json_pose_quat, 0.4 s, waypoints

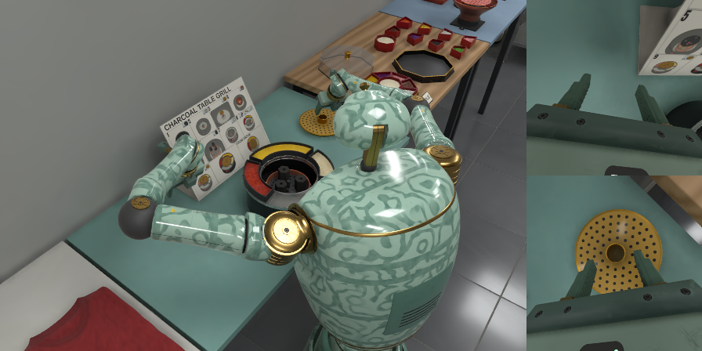R 738 -361 80, 48 -9 -87, -18 -98 0, 60. L 547 320 139, 39 6 -92, 17 -98 1, 72. Base. Camera -487 624 1130, 64 -37 -67, -50 -87 0
{"right": {"position": [0.738, -0.361, 0.080], "rotation": [0.023, 0.964, -0.086, 0.251], "gripper": 0.060}, "left": {"position": [0.547, 0.320, 0.139], "rotation": [0.012, -0.976, -0.086, -0.200], "gripper": 0.072}, "base": [0.000, 0.000, 0.000]}

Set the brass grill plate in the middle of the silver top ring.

{"right": {"position": [0.754, -0.365, 0.031]}, "left": {"position": [0.548, 0.320, 0.139], "rotation": [0.012, -0.976, -0.085, -0.199]}}
